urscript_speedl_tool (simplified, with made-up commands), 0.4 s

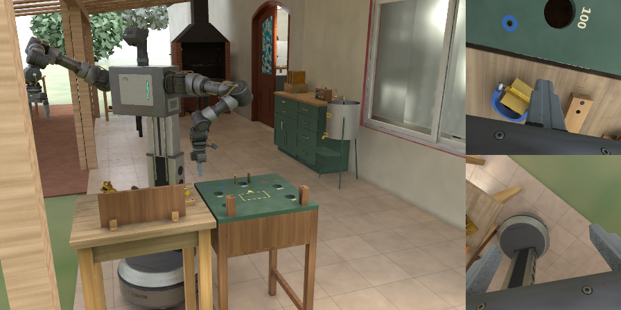R -979 342 1928, 0 100 0, -92 0 38, 110. L -171 632 1859, 0 100 0, 30 0 -95, 0. Base. Camera 747, 0 28 96, 100 1 0

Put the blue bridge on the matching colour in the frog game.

right: speedl(in_tool([0.000, 0.000, 0.000, 0.00, 0.00, 0.00]), a=5)
right: rq_move(0)
left: speedl(in_tool([-0.113, -0.060, 0.028, -0.20, 0.36, 0.33]), a=5)
left: rq_move(139)
set_base([0.000, 0.000, 0.000])
